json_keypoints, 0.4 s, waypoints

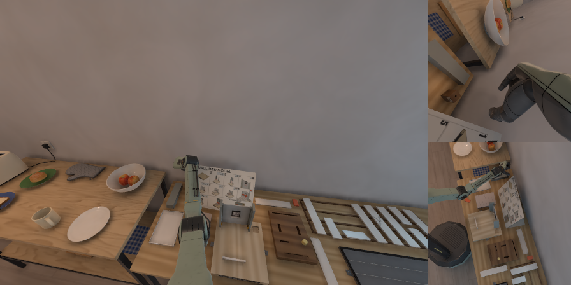R 859 -237 252, 41 -46 -79, 74 67 0, 33, tips 20 20 149, 20 92 150, 8 52 90, -14 48 80. Base. Head -30 33. Camera 108 -45 957, 73 -41 -55, -50 -87 0
{"arm": {"points": [809.9, -182.4, 346.4, 839.2, -255.0, 251.7, 879.0, -219.3, 251.7], "thumb": [19.7, 19.6, 148.7], "index": [19.9, 92.3, 150.0], "middle": [8.1, 52.1, 89.6], "ring": [-13.5, 48.3, 80.1]}, "base": [0.0, 0.0, 0.000], "head": [-0.518, 0.578]}

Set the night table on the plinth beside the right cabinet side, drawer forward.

{"arm": {"points": [809.3, -182.3, 250.8, 838.7, -254.8, 156.0, 878.2, -219.2, 156.0], "thumb": [19.8, 19.9, 148.7], "index": [19.9, 91.9, 150.0], "middle": [7.3, 52.1, 89.3], "ring": [-13.5, 48.3, 79.7]}}
